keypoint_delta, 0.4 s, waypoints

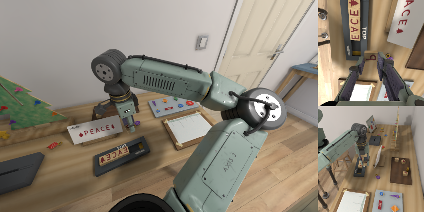R -119 336 294, 1 100 8, -50 -7 86, 31. Base. Camera 446, 0 63 78, 100 0 0

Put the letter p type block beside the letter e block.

R502544481511486449521508443 B499500500
